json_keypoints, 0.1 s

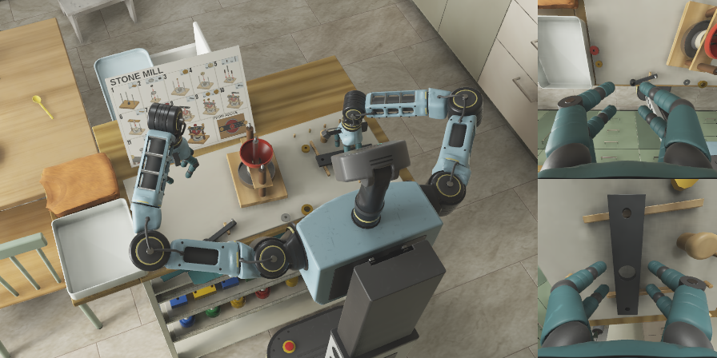R 452 -188 48, 0 0 -100, 99 -12 0, 53, tips 18 -35 131, 19 35 131, -19 35 131, -19 -35 131. L 403 359 300, 0 -1 -100, 0 -100 1, 31, tips 19 23 131, 19 -24 131, -19 -24 131, -19 24 131. Base. Camera -531 489 1649, 51 -21 -83, -38 -93 1
{"right": {"points": [452.3, -187.3, 168.0, 415.5, -183.6, 48.1, 488.3, -192.2, 47.9], "thumb": [18.5, -34.8, 131.1], "index": [18.6, 34.7, 131.2], "middle": [-18.6, 34.9, 131.1], "ring": [-18.6, -34.9, 131.0]}, "left": {"points": [402.9, 360.4, 420.0, 403.0, 333.9, 300.2, 402.9, 384.9, 299.8], "thumb": [18.9, 23.3, 131.3], "index": [18.6, -23.9, 131.2], "middle": [-18.6, -23.6, 130.7], "ring": [-18.6, 23.7, 130.7]}, "base": [0.0, 0.0, 0.000]}

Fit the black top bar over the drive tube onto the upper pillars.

{"right": {"points": [452.2, -186.8, 155.3, 415.3, -183.2, 35.3, 488.5, -191.4, 35.2], "thumb": [18.5, -35.0, 131.2], "index": [18.6, 35.0, 131.2], "middle": [-18.6, 34.8, 131.2], "ring": [-18.6, -35.2, 131.0]}, "left": {"points": [402.7, 360.5, 420.0, 402.8, 334.0, 300.1, 402.7, 385.5, 299.8], "thumb": [18.9, 23.5, 131.3], "index": [18.6, -24.3, 131.3], "middle": [-18.6, -23.9, 130.8], "ring": [-18.6, 24.1, 130.8]}}
